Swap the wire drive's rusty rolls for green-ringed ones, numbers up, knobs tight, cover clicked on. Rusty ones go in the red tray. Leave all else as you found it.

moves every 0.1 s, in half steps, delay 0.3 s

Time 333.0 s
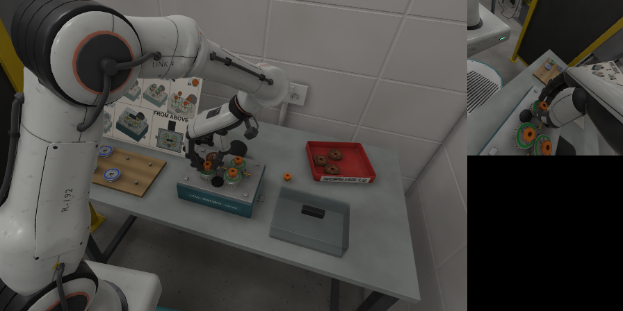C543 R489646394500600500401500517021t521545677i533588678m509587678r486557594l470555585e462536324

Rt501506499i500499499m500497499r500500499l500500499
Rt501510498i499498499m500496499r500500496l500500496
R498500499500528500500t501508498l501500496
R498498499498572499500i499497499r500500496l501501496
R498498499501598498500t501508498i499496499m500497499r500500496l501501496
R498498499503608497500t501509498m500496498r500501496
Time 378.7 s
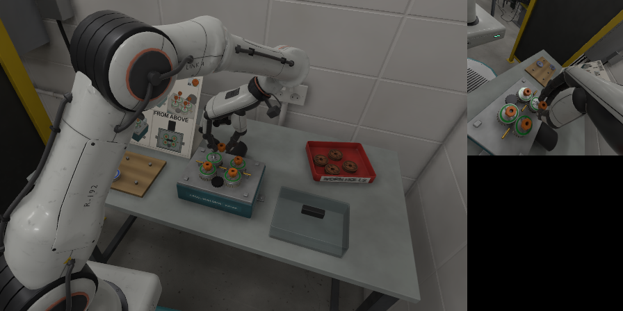C543 R496640407496600502401495513018t522546676i534585678m508585677r486561580l469559572e469543333

R500498497500500500500
R498502499
R500506500
R500508500
R500510500
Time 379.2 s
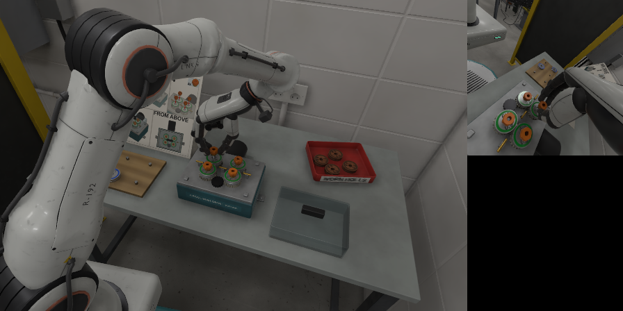C543 R493643406494600501401494512018t522546676i534585678m508585677r486561580l469559572e468543334

R498510499
R500508497
R500504497
hold
hold
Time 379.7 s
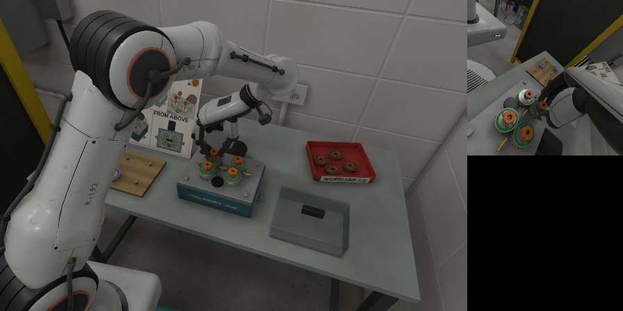C543 R493645407494600501401494511018t522546676i534585678m508585677r486561580l469559572e469544335

R498502499500544500500
R497502497500588500500
R497502495503602500500
R495502496503602500500
R497500497501600498500
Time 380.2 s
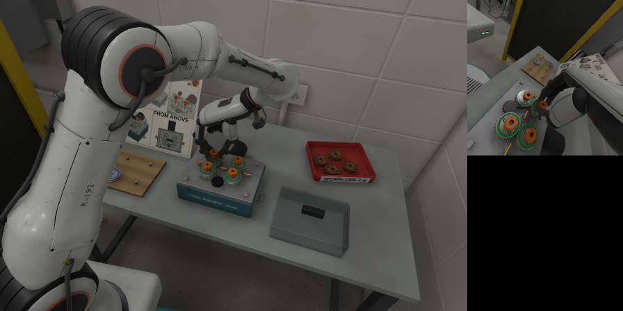C543 R493646407494600501406494534017t522547675i534586678m508585676r486561580l469559572e468542332

R496500499503596497500
R496500499504590495500t503512497m500496499
R496500499503578497500
R496500499503568497500
R497502500501556496500
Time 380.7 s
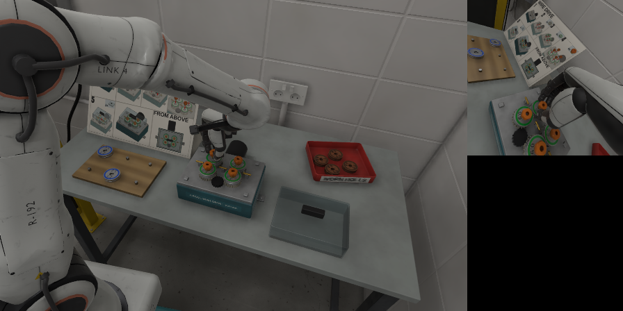C543 R493646406497600505471495596017t521546676i534585678m508584676r486561580l469559572e452530312

R497502500501544496500
R497502500501536498500
R497502500501530498500
R497502500500526497500
R498502499500522497500
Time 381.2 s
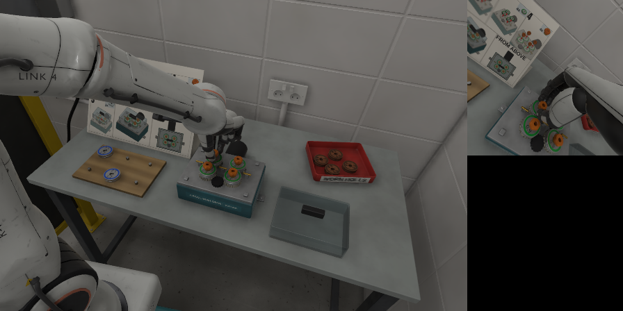C543 R493646406501600506526494596017t522546676i534585678m508584677r486561580l469559572e439526300

R499502502500518500500
R499502502500516500500
R500502500498516499500
R497502500498516499500
R499502502500516500500
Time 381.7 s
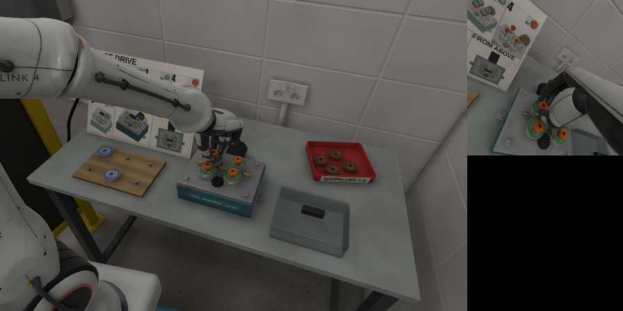C543 R492646406502600506546494588017t522546676i534585678m508584677r486561580l469559572e437526298

R500502500501518498500
R500502500501522498500
R500502500500528500500
R499500502498532499500
R500500503498540499500
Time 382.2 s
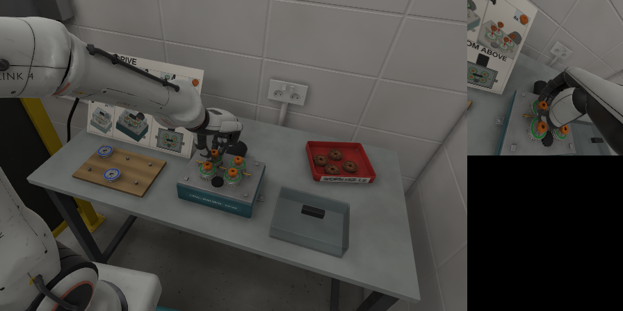C543 R492646406503600505560494580017t521546676i534585678m508585677r486561580l469559572e436526297

R500500503498560499500
R500500503498578499500
R500500503498586499500
R500500503498588499500
R502500504498590499500
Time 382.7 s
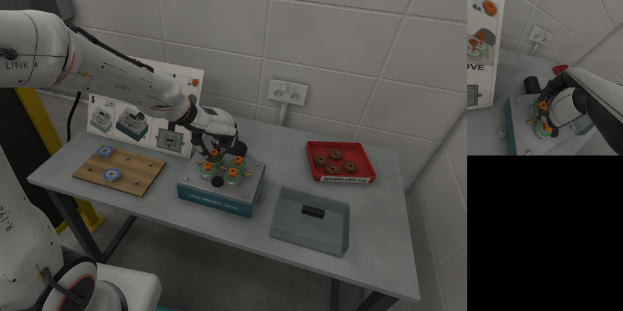C543 R492646406505600503589494546017t522546676i534585678m508584677r486561580l469559572e437526301

R503500503498594499500
R503500503497600500500
R503500503497606500500
R503500500497608500500
R503500500499612502500
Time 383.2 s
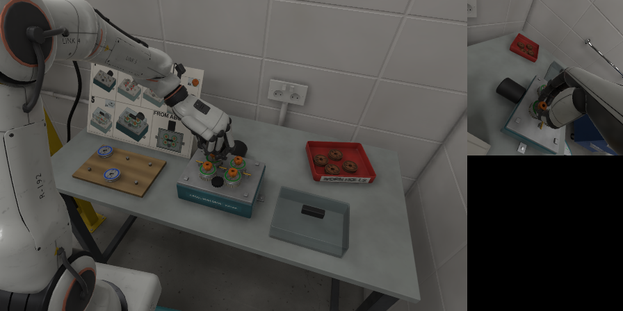C543 R492646406506600500592494461017t522546676i534585678m508584677r486561580l469559572e440531324

R504500498499614502500
R504500498497612503500
R503500497500612503500
R504500495500612503500
R502500494500610503500
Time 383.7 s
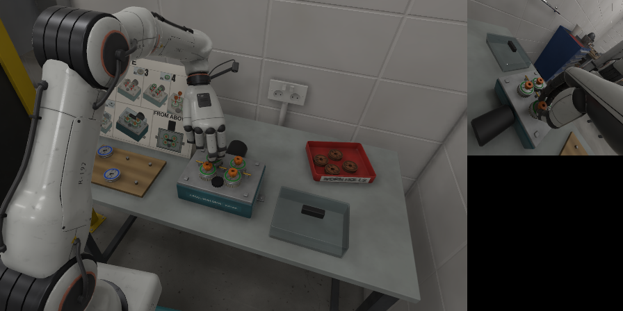C543 R492646407502600495513494401017t522546676i534585678m508584677r486561580l469559572e451547348

R502500494502606501500
R501498493503598503500
R499498494503562503500
R498498496503524503500
R498498496
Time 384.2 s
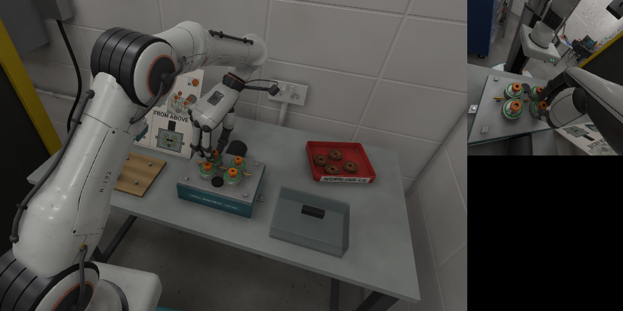C543 R493646407497600496421495438017t522546676i534585678m508584677r486561580l469559572e466554350

hold
Rt503511498i499495499m500497499
R498498496500498500500t501504499i499498499m500499499
R498496496500492500500t500499500i500501500m500501500
R498490496499464502500m500501500
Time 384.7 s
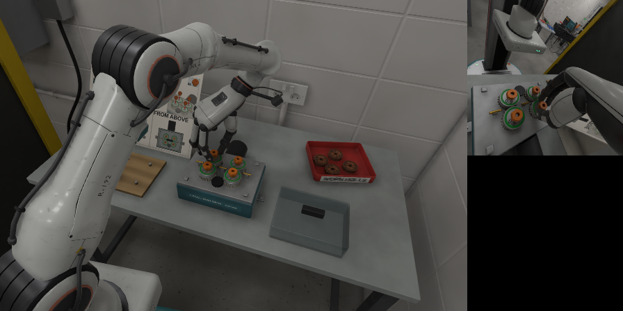C543 R493646407495600498411495454017t521546676i534585678m508584677r486561580l469559572e469552346

R497484497500432500500t500499500i500502500m500502500
R496488502500410500500t500499500i500503500m500502500
R496494502498400499500t500498500m500502500
R496500499497394497500
R496498499497390497500t500499500i500503500m500503500r500500504l500499502
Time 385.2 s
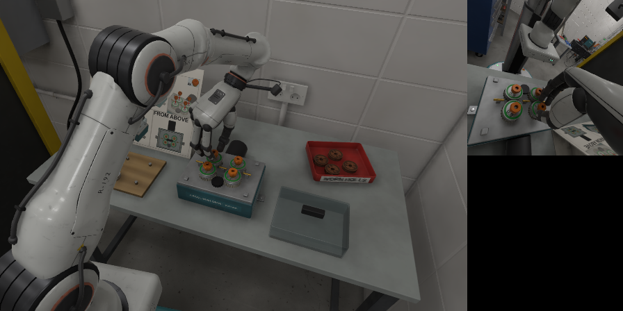C543 R493644406496600497433495425022t522543676i534586678m508586677r486561580l469559572e466553349

R497498497497388497500r500499506l501497508
R498496499498390496500m500503500r500495507l501498505
R498496499500390497500r500497508l501498508
R497496497500390497500r500500505l501499506
R497496497500392497500r500501505
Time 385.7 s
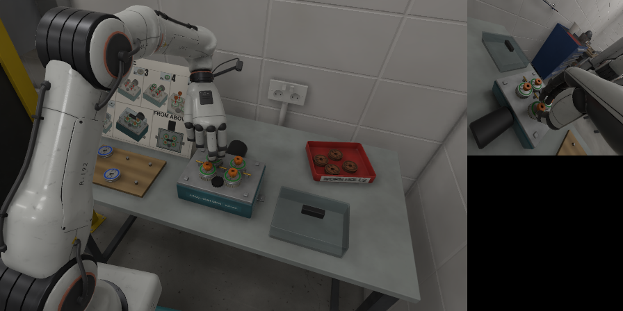C543 R492644406501600495530495405027t521542676i534591678m508590677r486560584l469557577e452547348

R497494497501394498500r500500503
R498496496501398498500m501500500l500500501
R497496495503404500500r500499502
R498496496503410500500
R498496496503412500500
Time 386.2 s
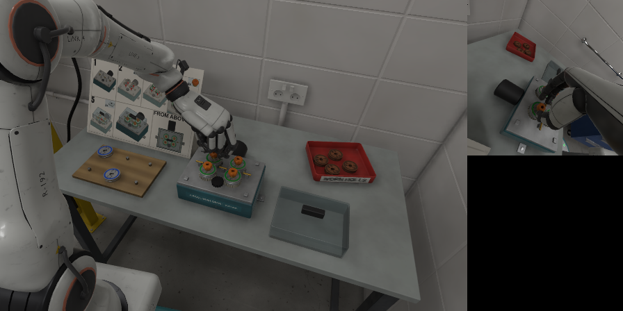C543 R493643407506600498597494477028t521542676i534591678m508591677r486558593l470556584e440532325

R498498496503416500500
R500498497504430501500
R500496497504448501500
R500496497502458501500
R500498497502466501500
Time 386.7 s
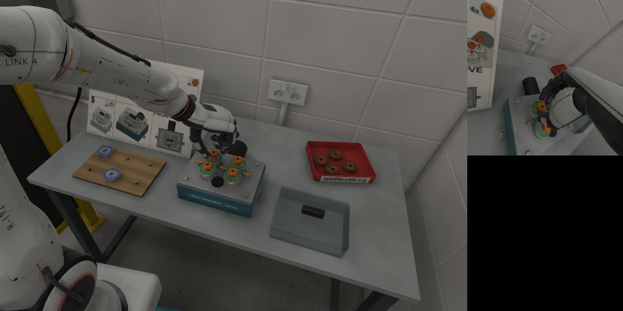C543 R492644406505600502583494556028t521542676i534591678m509591677r486557594l470556584e437526301

R501498498504472501500
R501496498503476500500
R501496498502480501500
R501498498502482501500
R501500498502484501500
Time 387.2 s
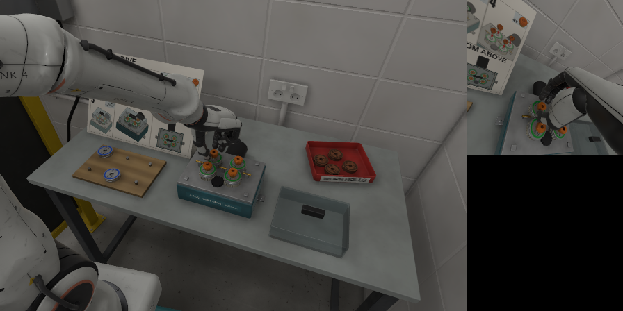C543 R492644406504600505558494581028t521542676i534591678m509591677r486557594l470556584e436526296

R500500500500484500500
R500500500500482500500
R501500498502480501500
R501498498502476501500
R500498500500472500500
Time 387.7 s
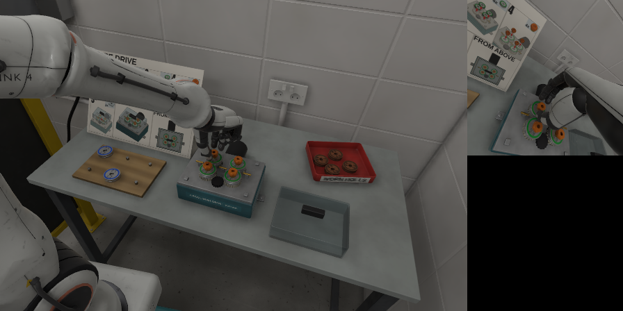C543 R492643406503600505543494590028t521542676i534591678m509591677r486557594l470556584e436526296

R500498500500466500500
R500498500502460501500
R500498500502452501500
R501500498502442501500
R501500498500432503500
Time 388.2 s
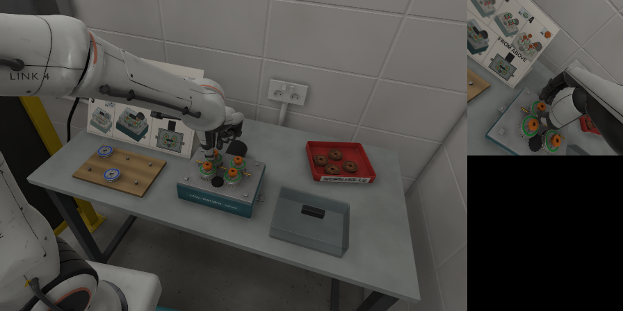C543 R492643406502600506517494598028t521542676i534591678m509591677r486557594l470556584e438526299

R501500498499420502500
R503502497499412502500
R503502497497406503500
R504502498497402503500
R503508500496398502500
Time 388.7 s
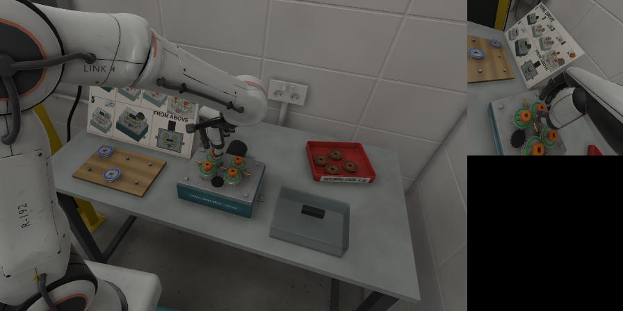C543 R492643407499600507454494589028t521542676i534591678m509591677r486557594l470556584e449529309

R501518498496398502500
R501516498493430502500
R500508497493472502500
hold
hold
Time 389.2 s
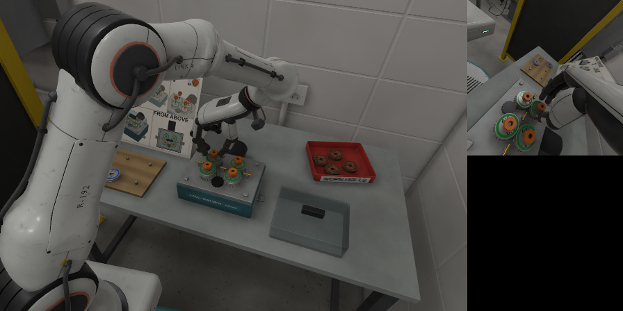C543 R492645407494600504402494517028t521542676i534591678m509591677r486557594l470556584e467541331

hold
hold
Rt500503500i500497500m500498500
Rt500504500i500496500m500496500
hold
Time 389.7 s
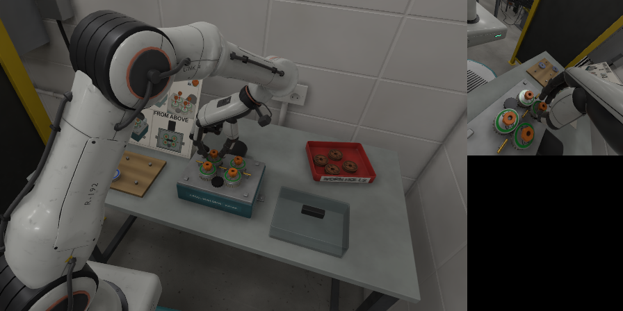C543 R492646406494600501401493511028t521542676i534591678m509591677r486557594l470556584e469544335

Rt500499500i500496500m500496501
R498498499t500498500i500496500m500496501
Rm500496500
Ri500496500m500498500
Ri500496500m499500500
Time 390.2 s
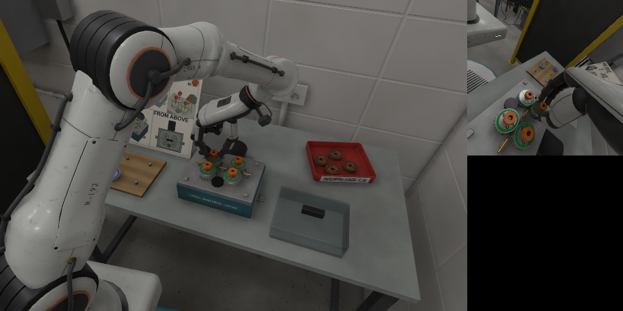C543 R492646406494600501401494511022t521543677i534586678m509587678r486557594l470556584e469544335

Rt500502500i500501500m500499500
Rt501507498i499499499m500496498r500500498l501500499
Rt501510498i499497499m500495498r500500496l501500496
Ri499496499r500500496
R500498497501514498500t500509498i499496499m499495498r500500496l501501496
R498498496501552498500r500500496l501501496
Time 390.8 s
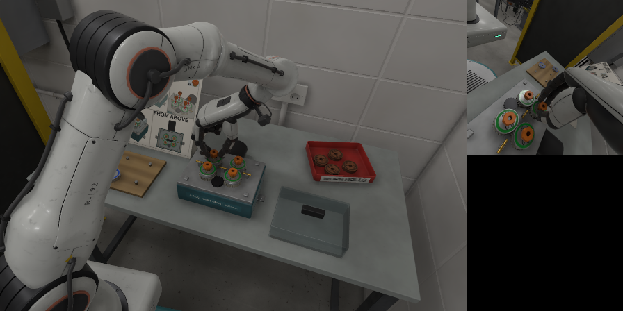C543 R492646406494600501401494511020t521543676i533584678m509585678r486557593l470556584e469544335

R498498496500588500500i499495498m500494498r500500496
R498498496501602498500t501510497r500501496l500501497
R497498497503602497500t502512497i499494498m500493497r499501496l500501497
R498498496504600498500r499501496l500501497
R498498496504596498500r499501496l500501497
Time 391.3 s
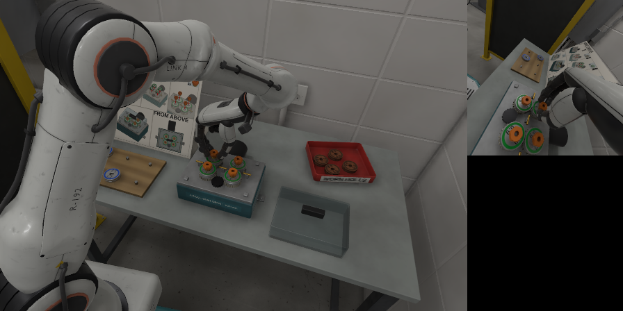C543 R492646406494600502416494554018t521544676i533583678m509585678r487557586l470557578e465538327

R498498496503586497500t501512497l500501497
R497498497501576496500
R497498497501568496500r500502498l500501499
R497498497503554497500
R498498496501542496500
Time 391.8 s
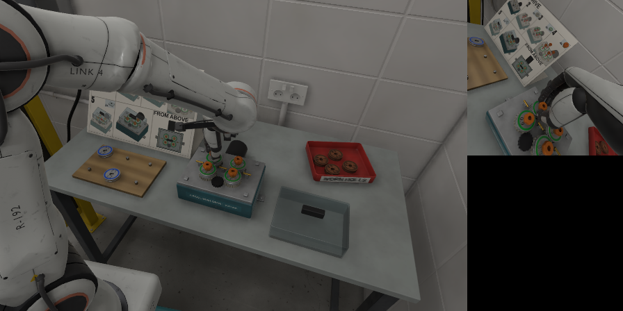C543 R492646407498600505489495599018t521544676i533583678m509584678r486558581l469559573e447528307

R498498496500534497500r499502499
R497498497500528497500
R498498499500522497500
R498498499500518500500
R498498496500518500500
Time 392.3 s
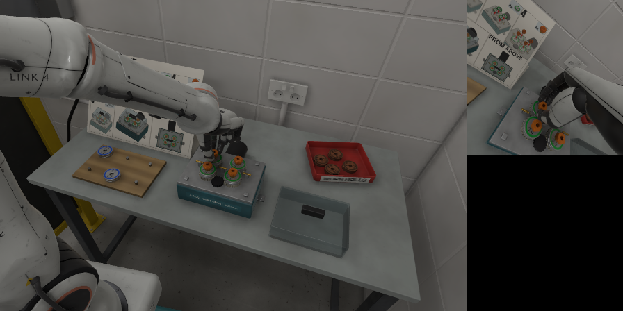C543 R492646407501600506533494594018t521545676i533584678m509585678r486560579l469560572e438526299

R498500496498516499500
R500500497498516499500
R498498496500516500500
R498498496500518500500
R500498497498520499500
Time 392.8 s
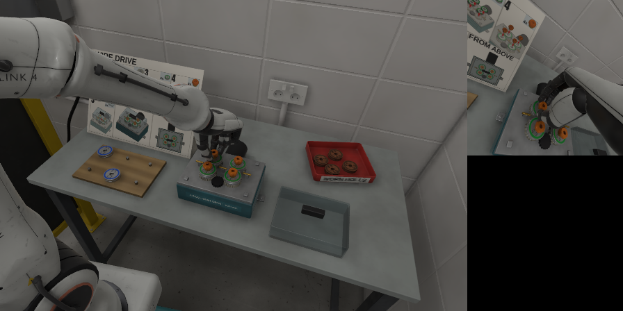C543 R492646407502600505549494587018t521545676i533584678m509585678r485561579l469560572e437526297

R498498499498522499500
R498500499498528499500
R500498497498534499500
R498498499498546499500
R498498499498566499500
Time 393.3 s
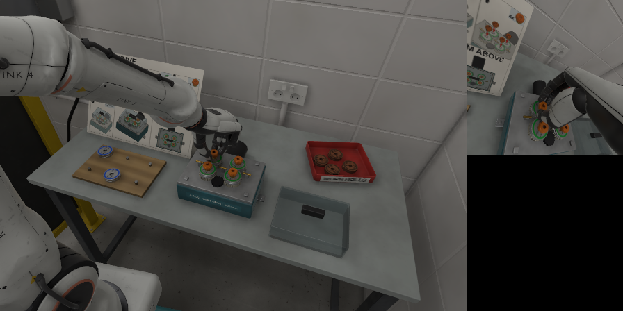C543 R492646407503600505565494576018t521545676i533584678m509585678r485561579l469560572e436526297

R500498500498580499500
R500498500498586499500
R500498500498588499500
R500498500497590500500
R500498500496596502500
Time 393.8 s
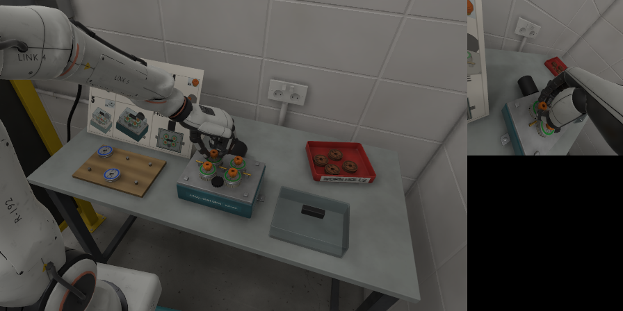C543 R492646407505600503596494527018t522545676i533584678m509584678r485561579l469560572e438527305

R500498500496600502500
R500498500497604500500
R500498500497610500500
R498500499497610503500
R501500498499612504500
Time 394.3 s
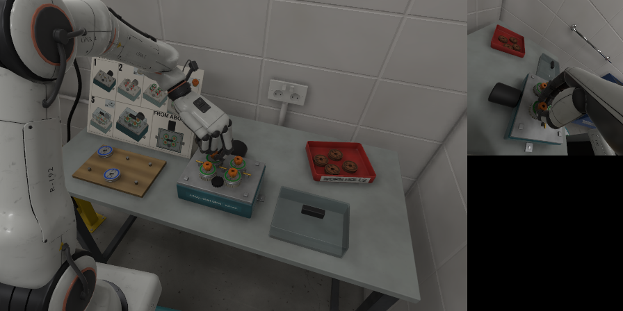C543 R493646407505600498580495440018t521544676i533583678m509584678r485561579l469560572e442534331

R501500498500610503500
R500500497500612503500
R500498497500610503500
R500498497502610504500
R500498497502606504500
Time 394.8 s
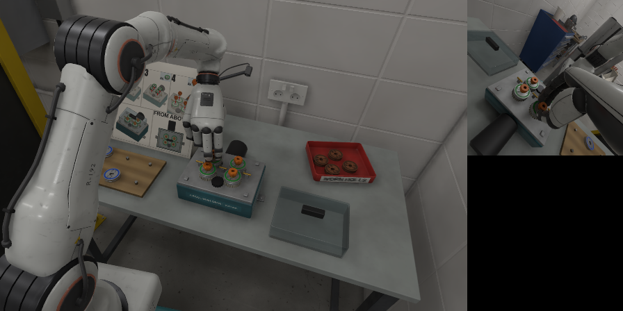C543 R492646407501600495487495401018t521544676i533583678m509584678r485561579l469560572e455550351

R500498497503592503500
R500498497503554503500
hold
R498498499503502503500
hold
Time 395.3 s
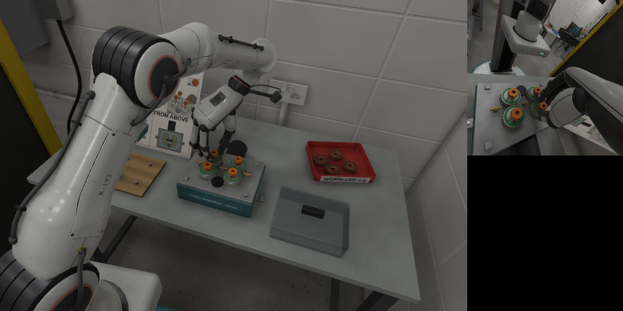C543 R492646406496600496413495452018t521544676i533583678m509584678r485561579l469560572e468553348

hold
R498496499502498501500t500508498i500496499m500495498
R498494499500490500500t500502500i500499500m500499500
R498490499500460500500t500499500i500501500m500501500
R498484499500430500500t500499500i499501500m500501500
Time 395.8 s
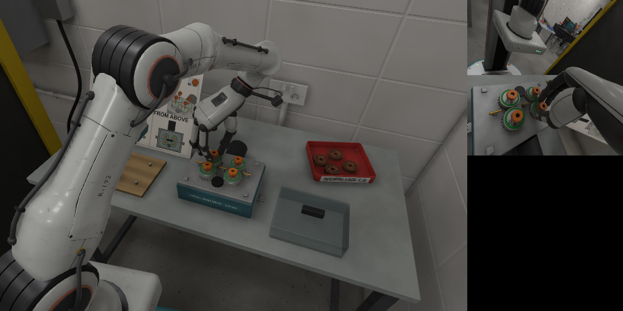C543 R492646406495600497411494454018t521544676i533583678m509584678r485561579l469560572e469552346

R497486500500410500500t500498500i500502500m500502500
R496494502498398499500t500498500i500503500m500503500
R497500500497392497500i500506500m500506500r500498503l501498503
R497498500498390496500t500499500i500506500r500499505l500498504
R497496497498390496500r501495507l501497508
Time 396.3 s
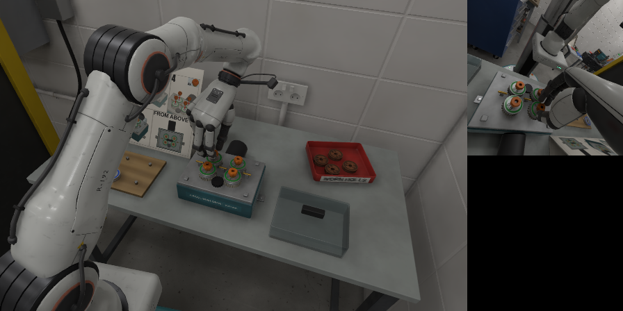C543 R492643406496600497451495413022t521542677i533585678m509586678r485561579l469560572e464553351

R497496497497390497500t500501500r500498508l501499504
R497496497498390499500r500500506
R498496499501390498500r500501505l500500502
R500496497501392498500r500500503
R497496497501394498500r500500503l500500502
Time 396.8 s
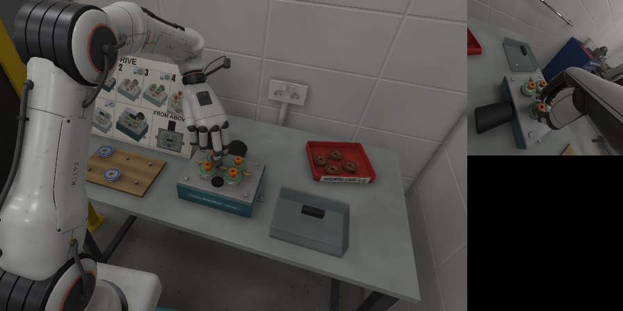C543 R492644407502600495550495414029t521541677i533591678m509591678r486557588l469557579e448543345

R497496497501400498500r500500502l501500502
R498496496501404498500r500500502l501500502
R498498496503410500500
R499498494504414501500l500499502
R499498494504418501500
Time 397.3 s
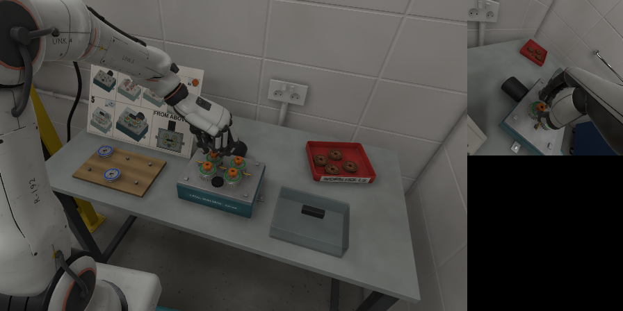C543 R492643407505600499600495496028t521542677i533591678m509591678r486558593l469557582e439530319

R499496494504432501500l501499501
R498496496503450500500l501500501
R498498499503458500500
R501498498504466501500
R503498500504472501500
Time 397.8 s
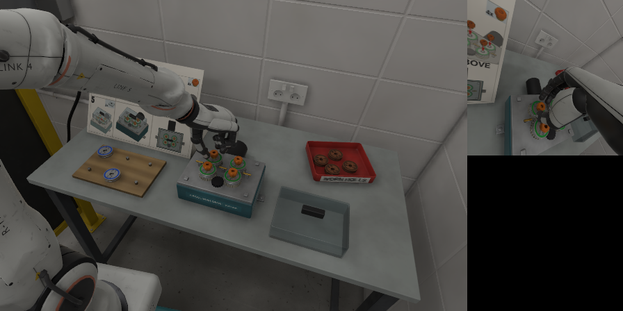C543 R492643406504600503576495565028t521542677i533591678m509591678r486557594l470555584e437526298

R501498498502478501500
R501498498502480501500
R501498498502482501500
R501498498500484500500
R501500498500482500500
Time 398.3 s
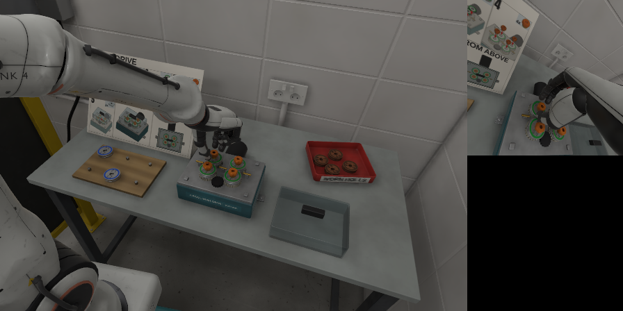C543 R492643406503600505555494584028t521542677i533591678m509591678r486557594l470556585e436526296

R498500499502480501500
R500500500502480501500
R500498500500476500500
R500498500500472500500
R500498500502466501500
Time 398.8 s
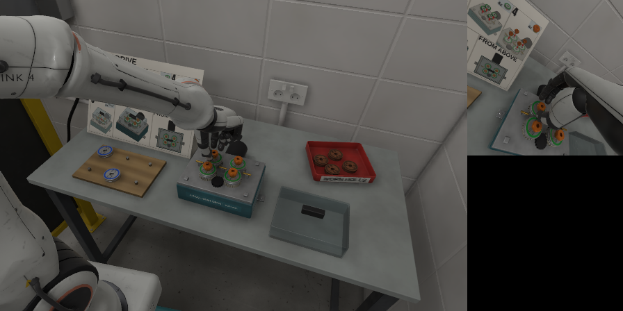C543 R492643406502600506539494592028t521542677i533591678m509591678r486557594l470556585e436526296

R501498498502460501500
R501498498502450501500
R501500498500438500500
R501500498499428502500
R501500498499418502500
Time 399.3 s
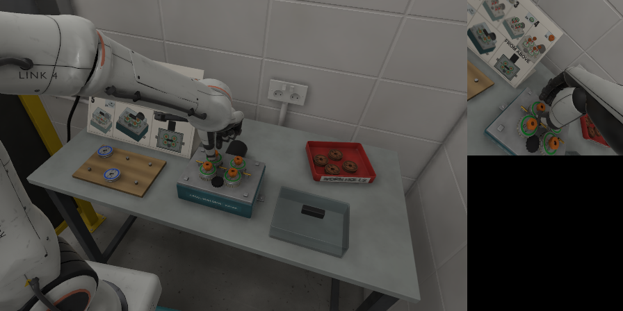C543 R492643406501600506507494600028t521542677i533591678m509591678r486557594l470556585e440526300

R503502497500410503500
R503502497497406503500
R504504498496402502500
R501510498496398502500
R501518498495402503500
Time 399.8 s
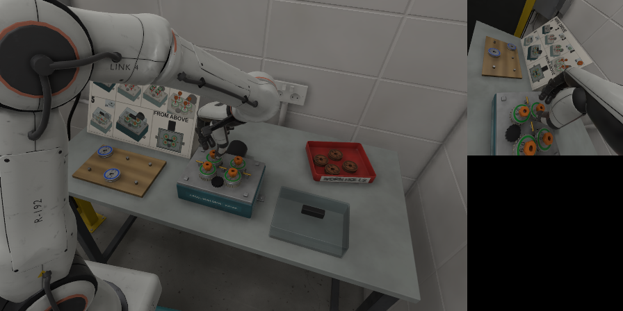C543 R492643406498600507436493577028t521542677i533591678m509591678r486557594l470556585e454530314

R501516498493438502500
R501508498494478501500
R498500496
hold
hold
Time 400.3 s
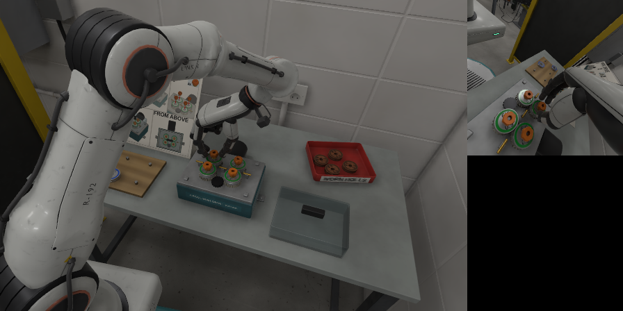C543 R493645407494600502401494512028t521542677i533591678m509591678r486557594l470556585e468543334

hold
Rt501505500i500495500m500495500
hold
Rt500501500i500495500m500495500
Rt500499500i500495500m500495500
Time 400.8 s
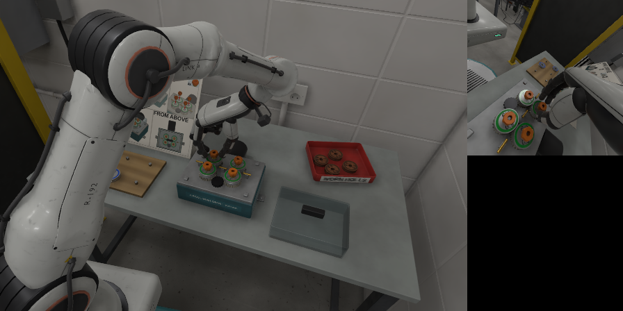C543 R492646406494600501401494511028t521542677i533591678m509591678r486557594l470556585e469544334

Ri500495500m500494500
Ri500495500m500499500
Rt501505499i500499499m500498499
Rt501511498i500498499m500497498r500500497l500500498
Rt501513497i499497498m500495497r500500496l501500496
